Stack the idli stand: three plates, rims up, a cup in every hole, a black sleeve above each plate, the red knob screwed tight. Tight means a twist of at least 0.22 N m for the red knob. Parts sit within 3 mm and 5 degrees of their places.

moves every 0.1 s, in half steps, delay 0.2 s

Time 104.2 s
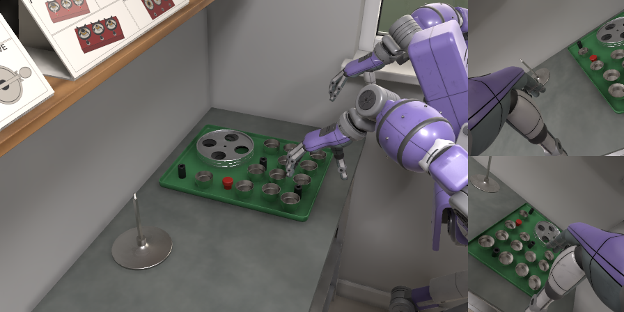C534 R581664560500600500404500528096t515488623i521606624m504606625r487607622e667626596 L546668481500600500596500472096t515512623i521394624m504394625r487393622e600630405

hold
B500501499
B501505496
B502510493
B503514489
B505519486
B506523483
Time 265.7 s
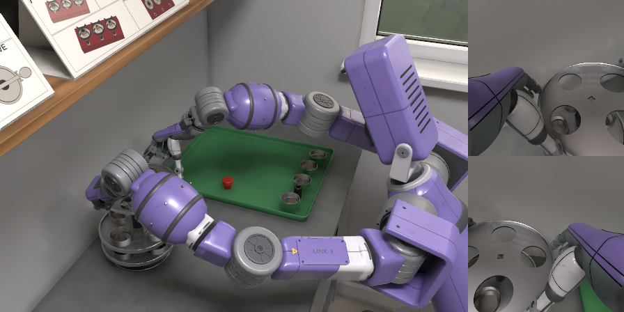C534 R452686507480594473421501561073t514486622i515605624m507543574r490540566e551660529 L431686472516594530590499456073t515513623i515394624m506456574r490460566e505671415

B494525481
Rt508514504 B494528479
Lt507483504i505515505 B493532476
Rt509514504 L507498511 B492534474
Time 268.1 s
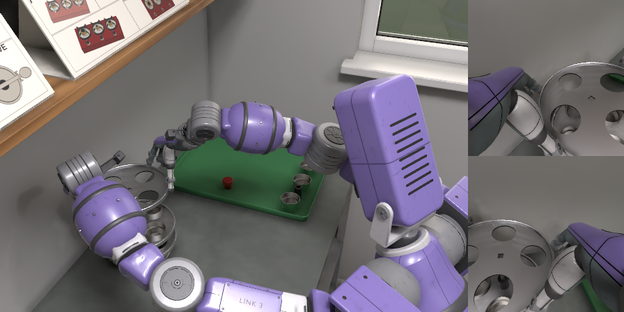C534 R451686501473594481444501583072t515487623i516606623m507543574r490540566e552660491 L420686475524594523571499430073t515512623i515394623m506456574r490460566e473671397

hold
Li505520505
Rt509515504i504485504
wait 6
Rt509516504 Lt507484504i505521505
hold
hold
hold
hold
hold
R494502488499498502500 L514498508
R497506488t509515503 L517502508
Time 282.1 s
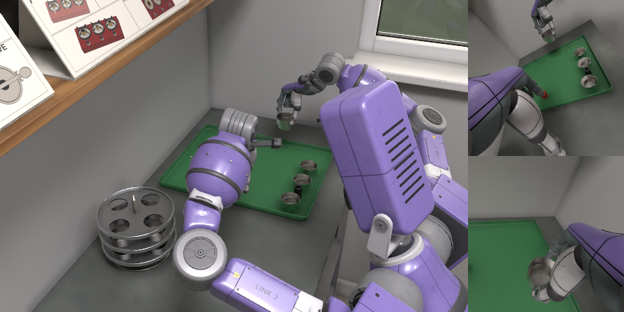C534 R528690576478597486449500586032t515514624i515577625m507545562r490543556e612673535 L501681491500600500497500400065t515508624i515400626m506456574r490460566e482663397

B501504581
B501504580
B501504577
B500504574
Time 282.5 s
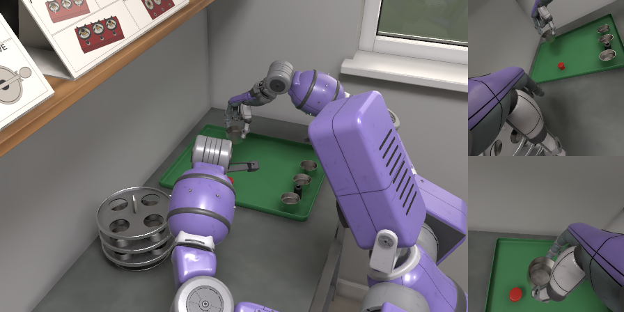C534 R489689553482597482430500572032t515514625i515577625m507545562r490543556e580673533 L483681464500600501520501402065t515508624i515400626m506456574r490460566e486663369

B500504568
B500503561
B501503554
B501502546
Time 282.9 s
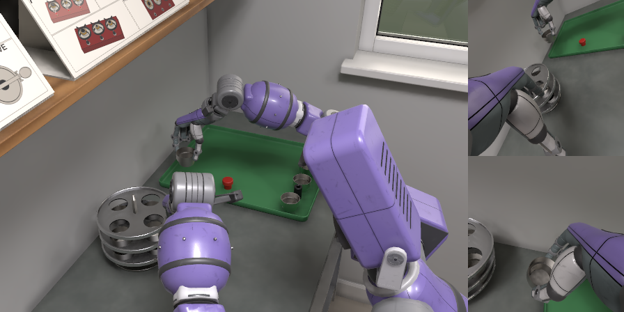C534 R459689525486597478417500555032t515514625i515577625m507545562r490543556e553673526 L472681437500600501541501409065t515508624i515400626m506456574r490460566e496663345

B500502536
B500501525
B500501514
hold
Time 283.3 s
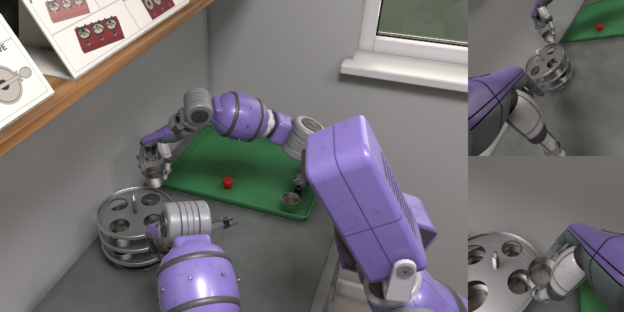C534 R444690506489597477410500544032t515514625i515577625m507545562r490543556e539673519 L468681420500600501552501415065t515508624i515400626m506456574r490460566e503663333

hold
hold
hold
hold
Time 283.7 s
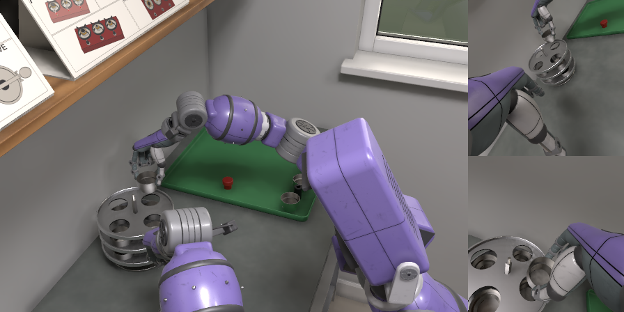C534 R443689504489597476410500543032t515514625i515577625m507545562r490543556e538673519 L468681418500600500554500416065t515508624i515400626m506456574r490460566e503663333

R502510491
R504522482
R503532487
R501534496
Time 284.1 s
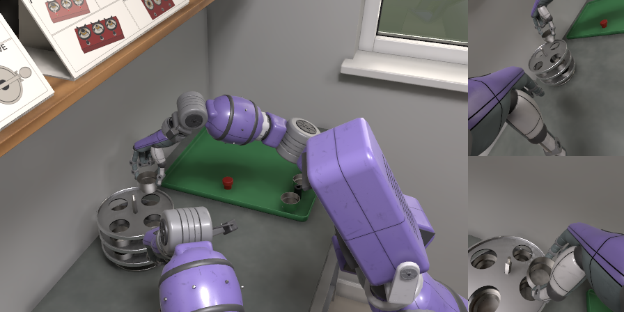C534 R443691502489597476410500543032t515514625i515577625m507545562r490543556e539673519 L468681418500600500554500416065t515508624i515400626m506456574r490460566e503663333

R500532500
R500528500t501509499i501491499
R500522500t500503500i500497500
R500520500t500499500i500501500
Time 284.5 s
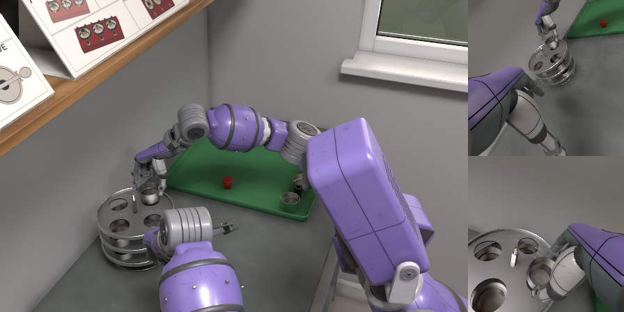C534 R443698501489597476410500543032t515514625i515577625m507545562r490543556e540676520 L468681418500600500554500416065t515508624i515400626m506456574r490460566e503663333

R500512500t500499500i500501500
Rt500498500i500502500
Rt500498500i500502500
Rt500496500i500504500
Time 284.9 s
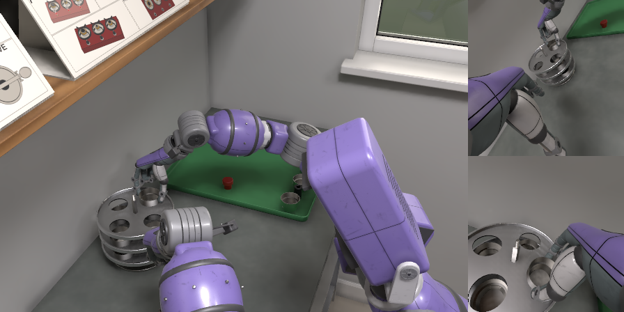C534 R443701501489597476410500543035t515512625i515579625m507545562r490543556e541677521 L468681418500600500554500416065t515508624i515400626m506456574r490460566e503663333

Rt500498500m500499503r500499502
Rm500499506r500499505
R500496500r500499505
R500478500t500501500i500501500m500500506r500499506
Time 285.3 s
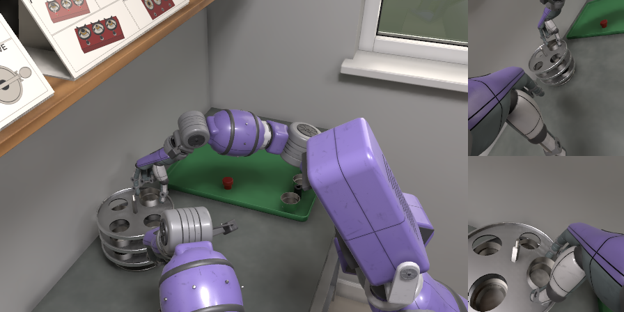C534 R443701501489597476410500543039t515509625i515582625m507544565r490542558e541677521 L468681418500600500554500416065t515508624i515400626m506456574r490460566e503663333

R503458502t500498500i500504500m500500506r500499505
R522446507500498500500m500499505r500499504
R547448514500494500500
R571480523500490500500
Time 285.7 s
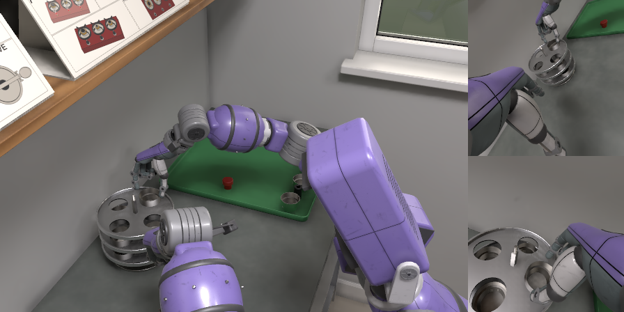C534 R445693502489597476409500542041t515508625i515586625m507544573r490541565e541675520 L468681418500600500554500416065t515508624i515400626m506456574r490460566e503663333

R589512529500490500500r500500501
R598530531500488500500
R598532531500488500500
R601532531498488499500
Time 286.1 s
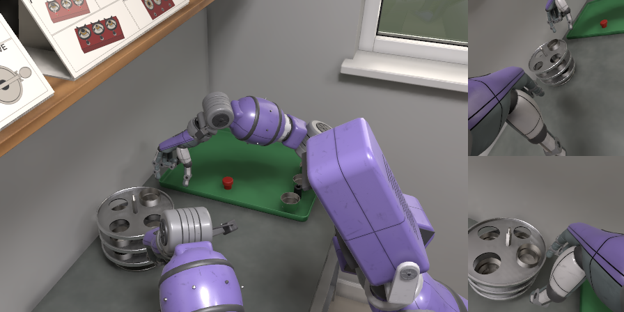C534 R463694507490597476407500536042t515507625i515586625m507543574r490540566e557680526 L468681418500600500554500416065t515508624i515400626m506456574r490460566e503663333

R601532531500488497500e594540503 Le499500502
R599534532500488497500e589544496
R596532530498488499500
R599532532498488499500
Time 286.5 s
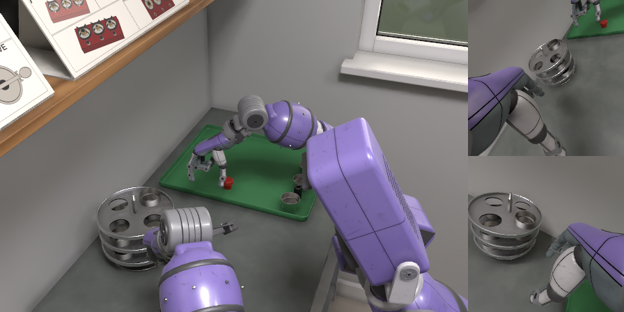C534 R487701515493597475404500526043t515507625i515586625m507543574r490540566e578688527 L468681418500600500554500416065t515508624i515400626m506456574r490460566e503663333

R599530532500488500500
R598532531501488498500e575542472
R598532531500488497500e572544467
R599532532498486499500e572532463
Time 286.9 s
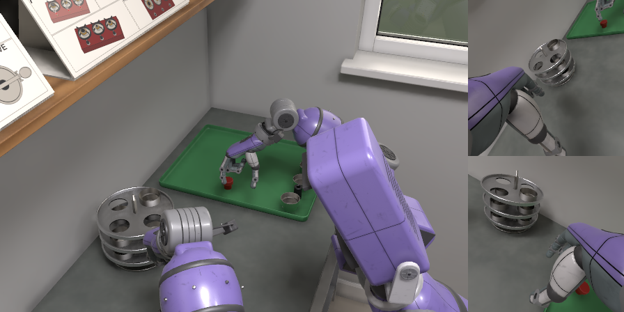C534 R506707521495597475402499519043t515507625i515586625m507543574r490540566e597697523 L468681418500600500554500416065t515508624i515400626m506456574r490460566e503663333

R598532531500488500500e575512460
R593530530501488498500e564514461
R589528529500490497500e548520464
R568520523498492499500
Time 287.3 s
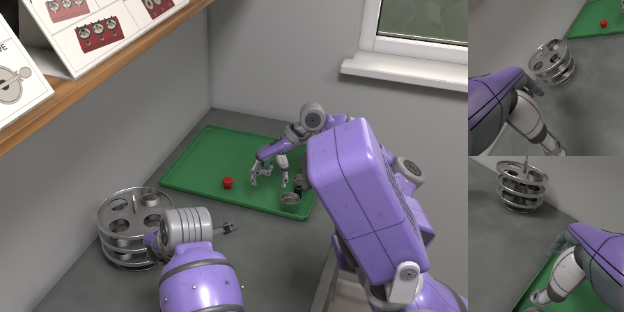C534 R527714528497597475400499510043t515507625i515586625m507543574r490540566e612703514 L468681418500600500554500416065t515508624i515400626m506456574r490460566e503663333

R547514514500494500500
R523508506
hold
hold
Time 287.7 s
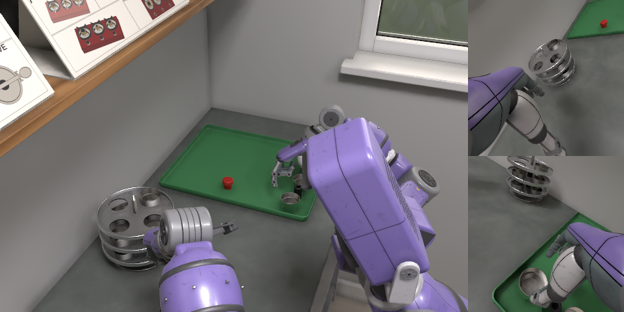C534 R538717532498597474400499506043t515507625i515586625m507543574r490540566e618705510 L468681418500600500554500416065t515508624i515400626m506456574r490460566e503663333

R499500502
R500502500
R500514497500498497500
R499528494
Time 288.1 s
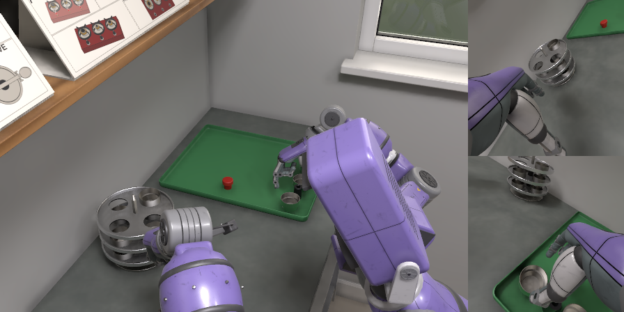C534 R538718532498597474400500506043t515507625i515586625m507543574r490540566e618705510 L468681418500600500554500416065t515508624i515400626m506456574r490460566e503663333

R499536492
R500536490t500501500i500497500
R501530493t500507500i500492500
R500524497t500510500i500488500e501516493
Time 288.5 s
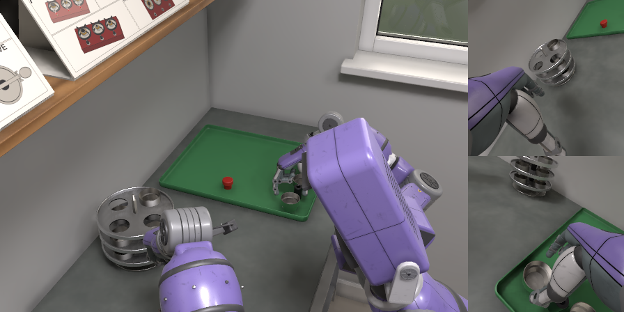C534 R538725530500597474400501505042t515507625i515586625m507543574r490540566e619707508 L468681418500600500554500416065t515508624i515400626m506456574r490460566e503663333

R500514500t500510500i500488500e502512494
Rt500498500i500499500
Rt500502499i501496499r500500499
Rt500507499i501492499m500500497r500500497
